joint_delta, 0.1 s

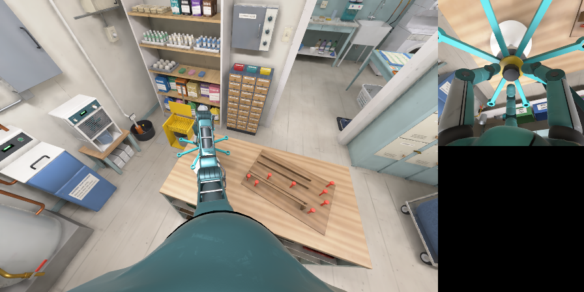R joints -11 42 69 9 -72 167, 646 128 1061, 0 0 -100, -91 -42 0, 44, tips 0 -30 153, 26 15 152, -26 15 152. Torso joints 825. Base. Head 3 52. Camera 105 5 1713, 62 4 -79, 6 -100 0

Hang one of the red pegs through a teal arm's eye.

R500505517499478504501t500500500i500500500m499501500 B500500500 E500500
